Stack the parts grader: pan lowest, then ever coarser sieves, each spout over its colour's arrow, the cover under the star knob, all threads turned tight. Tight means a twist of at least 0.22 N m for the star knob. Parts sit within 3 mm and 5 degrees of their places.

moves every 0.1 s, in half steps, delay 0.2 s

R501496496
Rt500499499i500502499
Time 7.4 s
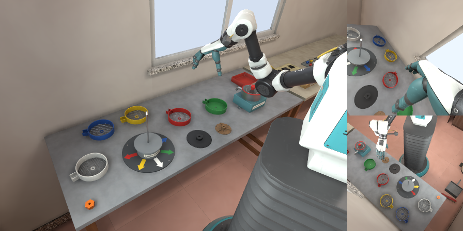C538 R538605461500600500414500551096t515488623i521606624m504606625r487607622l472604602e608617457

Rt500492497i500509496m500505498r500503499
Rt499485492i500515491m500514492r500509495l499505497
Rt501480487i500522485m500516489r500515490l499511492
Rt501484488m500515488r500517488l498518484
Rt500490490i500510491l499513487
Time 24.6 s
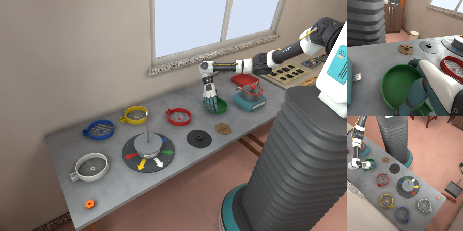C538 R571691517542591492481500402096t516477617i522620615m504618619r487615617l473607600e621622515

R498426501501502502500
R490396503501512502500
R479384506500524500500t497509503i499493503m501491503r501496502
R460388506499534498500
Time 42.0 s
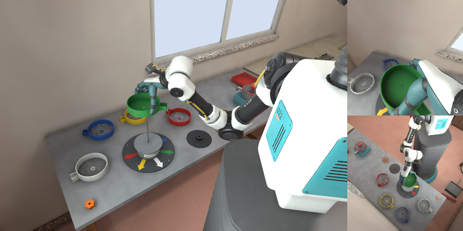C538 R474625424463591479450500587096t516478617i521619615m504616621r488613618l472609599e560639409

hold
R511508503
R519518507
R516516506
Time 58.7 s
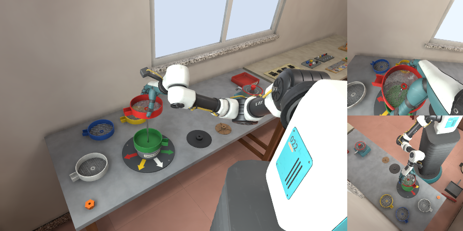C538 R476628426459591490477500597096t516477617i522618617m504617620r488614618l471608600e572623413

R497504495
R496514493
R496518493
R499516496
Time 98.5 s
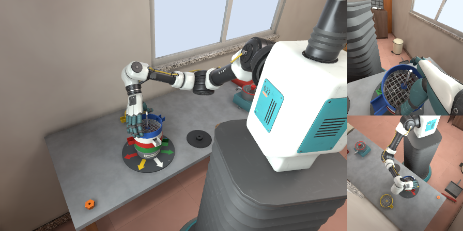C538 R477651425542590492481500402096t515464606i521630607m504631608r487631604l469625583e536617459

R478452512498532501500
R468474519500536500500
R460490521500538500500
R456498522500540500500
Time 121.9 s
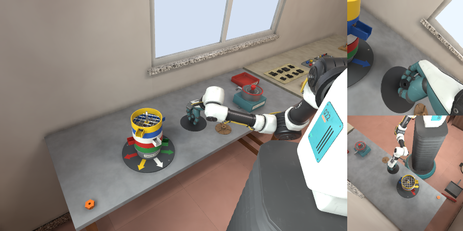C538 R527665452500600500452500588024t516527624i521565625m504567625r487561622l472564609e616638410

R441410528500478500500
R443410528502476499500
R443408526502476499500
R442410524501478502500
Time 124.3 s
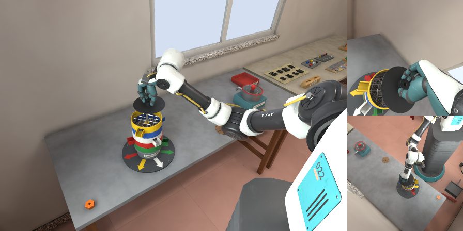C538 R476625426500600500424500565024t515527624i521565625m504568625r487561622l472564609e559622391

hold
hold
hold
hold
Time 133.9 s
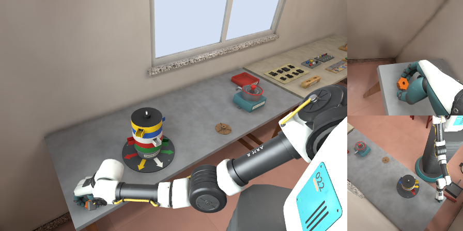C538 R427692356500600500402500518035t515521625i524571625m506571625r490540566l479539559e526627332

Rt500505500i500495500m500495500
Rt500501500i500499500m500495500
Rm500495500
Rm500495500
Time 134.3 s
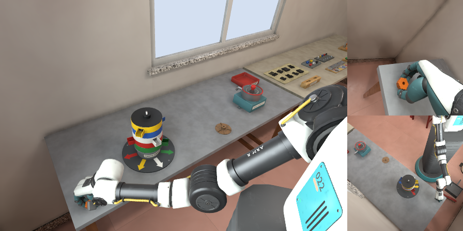C538 R427692356500600500402500518028t515523625i524567626m506565625r490540566l479539559e526627332

Rm500495500
Rm500495500
Rt500506499i499497499m500498499
Rt501513497i499494499m500497498r500500498l500500498
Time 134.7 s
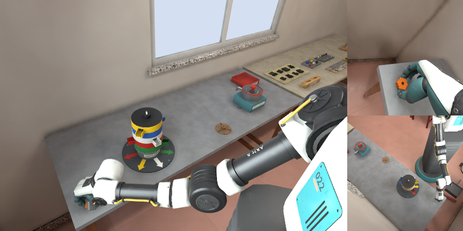C538 R427692356500600500402500518026t515523625i524567626m506560626r490540566l479539559e526627332

Rt501519495i499492498m500495496r500500497l500500497
Rt501516496m500494497l501500497
Rt501512497i499494498m500495498r500500497l501501497
Rr500500497
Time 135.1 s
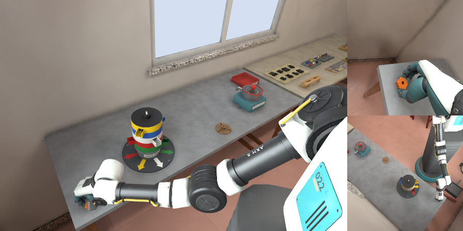C538 R427692356500600500402500518022t515526624i524566625m506560625r490540564l479539557e526627332

Rl500500498
Rr500500497l500500498
hold
R501492498r500501497l500501498
R502464499500496500500
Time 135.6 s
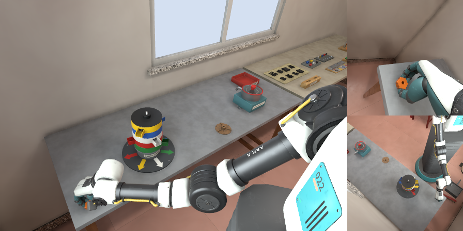C538 R427693356500600500402500518022t515526624i524566625m506560625r490540560l479540554e526627332

R505434505500492500500
R519416526500482500500r500501498l500501499
R535414546499470498500i499493498
R546414562500464500500t501514497i499492498m500494497l500501499
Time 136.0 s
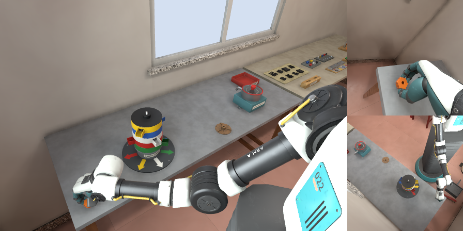C538 R428685357500600500401500514022t515526624i524566625m506560625r490541558l479540552e528629333

R548416570500464500500t501516496i499491498m500493497r499501499
R548418572500468500500
R544418571499470498500r500502499
R541418570499470498500
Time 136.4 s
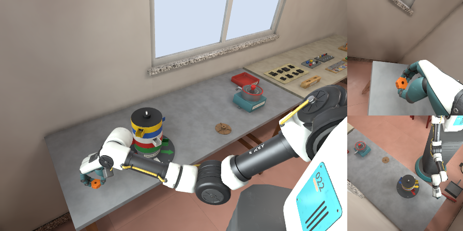C538 R436668370499600500400499491022t515526624i524566625m507560625r490542556l478542551e533631346

R540414570500472500500
R538412571500476500500
R535412567500480500500
R532408566499480498500
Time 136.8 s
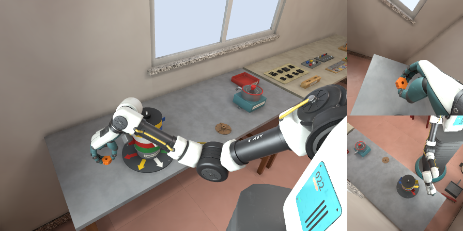C538 R444652384499600500404499472022t515526624i524566625m507560625r490543556l478542551e535627363

R532410564499482498500t501514497i499492498m499494498
R537412567500484500500t501512497i499493498m499495498
R547424568500488500500t501511497
R564446570500490500500
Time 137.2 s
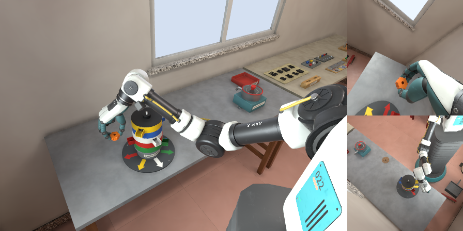C538 R450637397500600500408500460022t515526624i524566625m506560625r490543556l478542551e535620375

R579470570500490500500
R583488569t502513497
R578496566500496500500t501512497
R566500559m500496498
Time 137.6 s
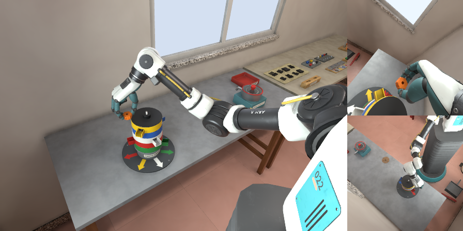C538 R463626413500600500412500452022t515526624i524566625m506560625r490543556l478542551e549611394

R553500550499498498500
R531498529
hold
hold
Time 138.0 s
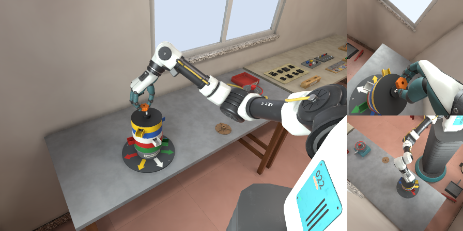C538 R475626424500600500413500451022t515526624i524566625m506560625r490543556l478542551e559607402

hold
hold
R498510501
R495520503
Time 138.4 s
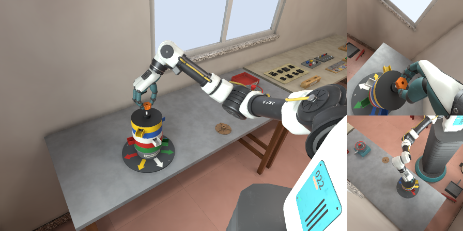C538 R476626425500600500413500451022t515526624i524566625m506560625r490543556l478542551e560606403

R496524501
R498518499501500502500
R501516498
R501514498
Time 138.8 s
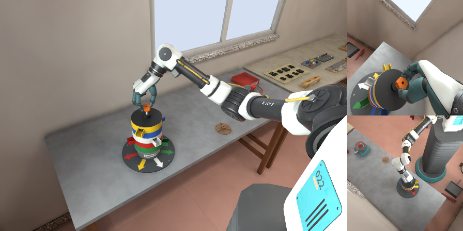C538 R475631426500600500413500451022t515526624i524566625m506560625r490543556l478542551e559607401

R501508498
hold
hold
Rt502512497
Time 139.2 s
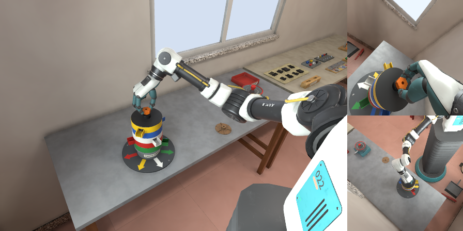C538 R475634426500600500413500451022t515526624i524566625m506560625r490543556l478542551e560608401

hold
hold
hold
R503494495
hold
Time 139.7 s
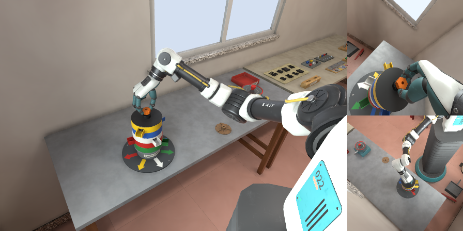C538 R475634426500600500413500451022t515526624i524566625m506560625r490543556l478542551e560608401

hold
hold
R501502498
R501508498500498500500
hold
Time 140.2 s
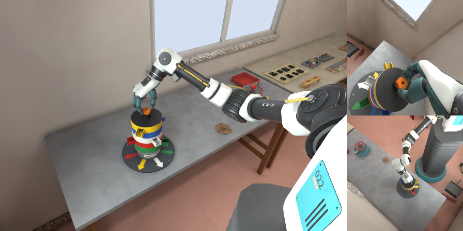C538 R475634426500600500413500451022t515526624i524566625m506560625r490543556l478542551e560608401

Ri498493498m500496499
Rt502514497i498492498m500495499
Rt502516496i498491497m500495498
Rt502517496m500494498
Rt501509498i499495499m500497499
R501500496t500499500i500500501m500501500
R498500494t500498500i500502500m500502500
R495498489t500496500i500504500m500504500
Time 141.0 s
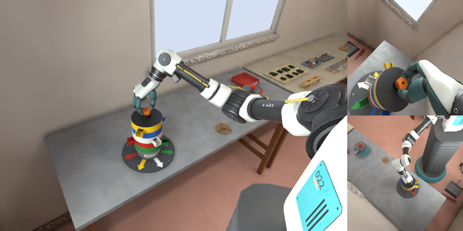C538 R475634426500600500413500450023t515525624i523566625m506560625r490543556l478542551e560608401

R494496485t500491500i500511500m500514500r500499502l500499501
R491494484t501491500i500509500m500516500r500496504l500499503
R494494477t502493500m500511500r500499505l500499503
R498494468t502496500r500499503l501499505
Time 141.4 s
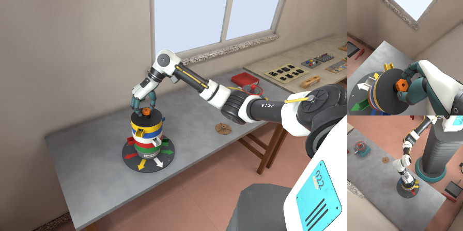C538 R474635424500600500413500450043t513516624i523575625m506572625r490542557l478541552e558609400

R494494460t503500500r500500506l500500503
R482496463t504503500l500500503
R469496475t504506500r500499504l500500502
R461496492t502508500
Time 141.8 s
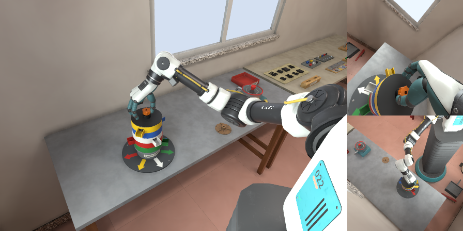C538 R473634419500600500413500450054t514508624i523576625m506576625r490540563l478540556e559611399

R463496510t498510499r500500501l501499502
R472498528t494510499
R489498542t492506500
R510500545t490501500
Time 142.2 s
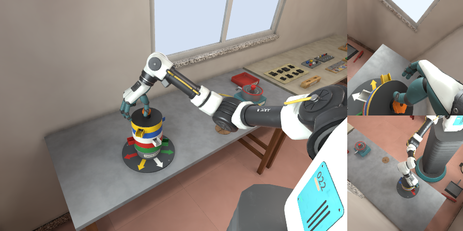C538 R466634418500600500413500451046t524516624i523576625m506576625r490540566l479540559e551612394

R530500535t490495501
R544500519t493490501
R547498498t497487502
R539498477t501487501
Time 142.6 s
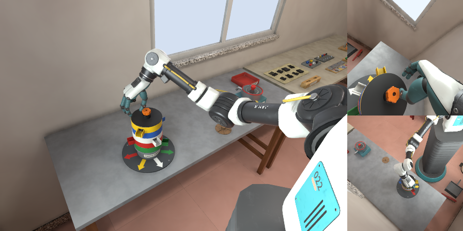C538 R468634426500600500413500450037t510525623i523576625m506576625r490540566l479539559e551609397

R523496461t505491501
R505496455t507495501
R485496460t509499501
R469498471t508503501
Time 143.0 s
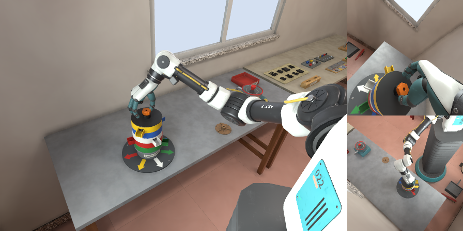C538 R474635422500600500413500450051t508510624i523576625m506576625r490540566l479539559e559610399

R460498490t506507500
R459498509t502510500
R470496527t497512499
R486498541t494508500
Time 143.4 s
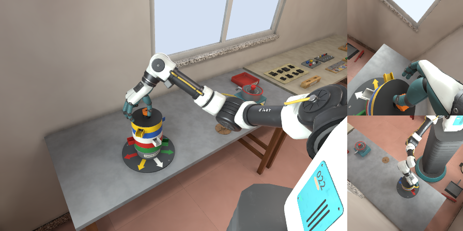C538 R467635417500600500413500450051t524510625i523576625m506576625r490540566l479539559e551613394

R506498546t492503500
R525500539t490496500
R542500524t489490501
R551502505t492485501
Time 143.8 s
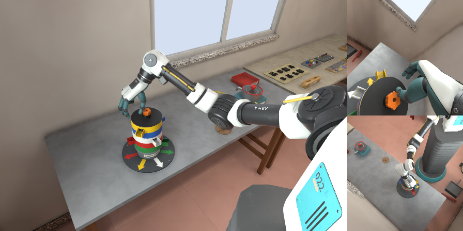C538 R465634423500600500413499450034t521528623i523576625m506576625r490540566l479539559e547610394

R545500484t498482502
R532498465t504485501
R509496456t507491501
R487496458t508496501
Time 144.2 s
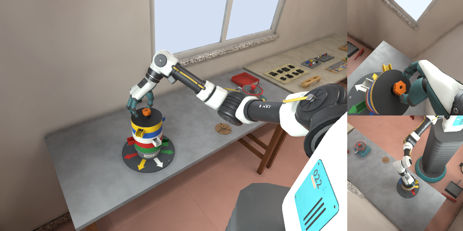C538 R473635424500600500413500450047t506515623i523576625m506576625r490540566l479539559e556610399

R469498471t507501501
R462498489t504505500
R463498508t502509500
R469498523t497512500
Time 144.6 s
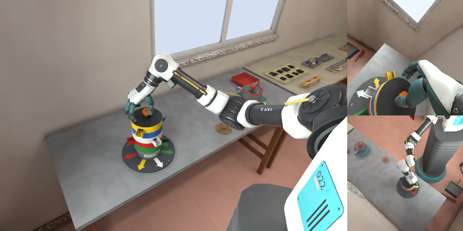C538 R470635417500600500413500450057t516504624i523576625m506576625r490540566l479539559e557613397

R483498536t493512500
R500498546t487510500
R520500542t486502500
R537502531t488495500
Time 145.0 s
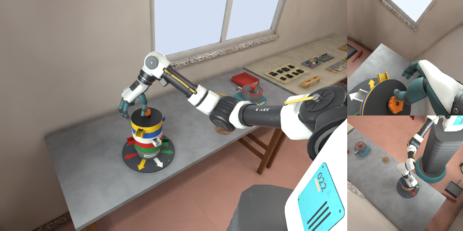C538 R465635420500600500413499451040t524522624i523576625m506576625r490540566l479539559e548611394

R546500510t492489501
R546498488t497487501
R533496468t502488501
R515496457t505491501
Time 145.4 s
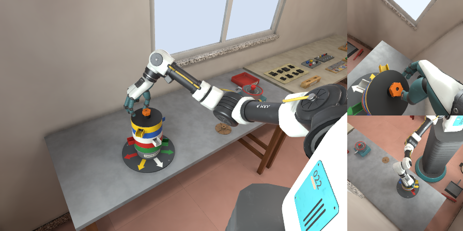C538 R471635425500600500413500450042t506519623i523576625m506576625r490540566l479539559e556610399

R492496456t508495501
R474498466t510500501
R462498483t509505501
R459498503t506510500
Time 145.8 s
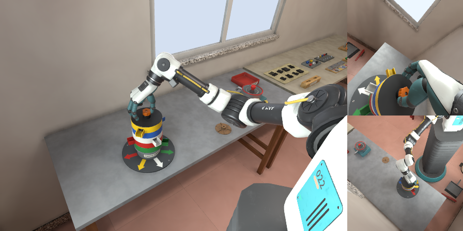C538 R472635418500600500413500450057t513505624i523576625m506576625r490540566l479539559e557613397

R466498520t501512500
R478498535t496512500
R497498542t490509500
R518500543t488502500
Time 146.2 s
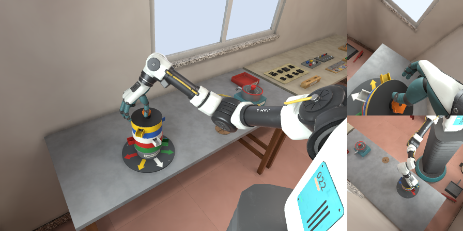C538 R465635418500600499413500451047t527515624i523576625m506576625r490540566l479539559e550612394

R535500532t489496500
R548500516t491490501
R547500491t496485501
R538500471t502484502
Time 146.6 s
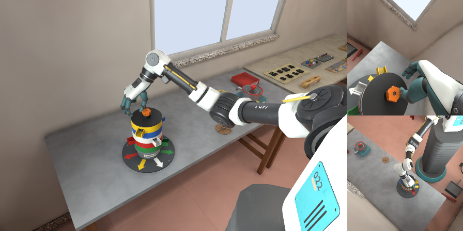C538 R468635425500600500413500450034t510528622i523576625m506576625r490540566l479539559e552609397

R520498457t506488501
R496496455t509494501
R476496465t509498500
R463498479t508503500
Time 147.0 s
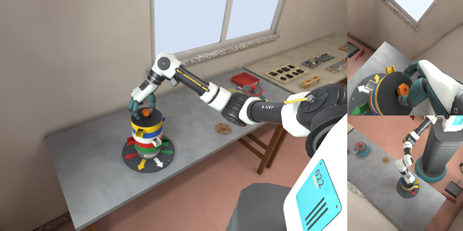C538 R474635421500600500413500450052t508509624i523576625m506576625r490540566l479539559e559611399

R460498498t505507500
R463498516t502511500
R475496530t497515500
R488496540t491517500
